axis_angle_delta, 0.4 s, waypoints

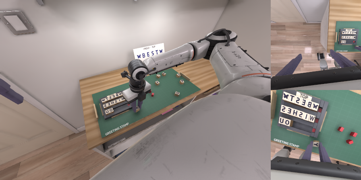R 352 -210 41, -1 0 -100, 1 -100 0, 25. L 440 199 297, 0 0 -100, 0 -100 0, 128. Base. Camera 135 -46 492, 55 -39 -74, -58 -82 0

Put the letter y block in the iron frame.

right position: 1.8 2.4 3.7; rotation: 0.01 -0.02 1.00 19.7; gripper: 2.1
left position: 0.0 0.0 0.0
base: 0.0 0.0 0.0
